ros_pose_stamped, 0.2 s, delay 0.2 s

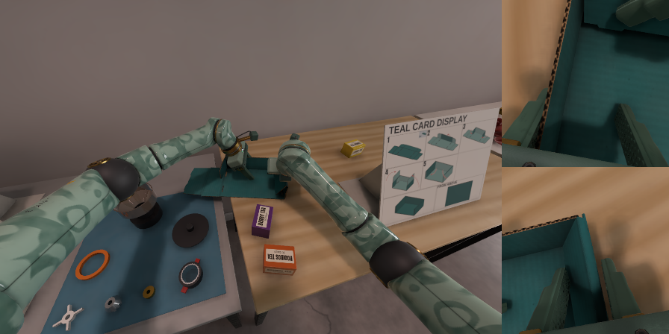R 642 -33 42, 59 6 -80, 9 -100 -1, 33. L 657 81 22, 15 -47 -87, -99 -8 -13, 62. Base. Head 9 43. Camera 191 12 476, 72 11 -68, 15 -99 0
right_pose: {position: {x: 0.6419, y: -0.0325, z: 0.0424}, orientation: {x: -0.949, y: -0.039, z: -0.313, w: 0.017}}
right_gripper: {position: 0.0331}
left_pose: {position: {x: 0.6573, y: 0.0805, z: 0.0221}, orientation: {x: 0.698, y: -0.669, z: 0.224, w: 0.122}}
left_gripper: {position: 0.0622}
base: {forward: 0.0000, left: 0.0000, turn_left: 0.000}
head: {pan: 0.149, tilt: 0.751}

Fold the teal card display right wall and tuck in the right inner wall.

right_pose: {position: {x: 0.6429, y: -0.0328, z: 0.0296}, orientation: {x: -0.950, y: -0.041, z: -0.309, w: 0.009}}
right_gripper: {position: 0.0168}
left_pose: {position: {x: 0.6580, y: 0.0807, z: 0.0131}, orientation: {x: 0.697, y: -0.671, z: 0.225, w: 0.115}}
left_gripper: {position: 0.0623}
head: {pan: 0.148, tilt: 0.750}
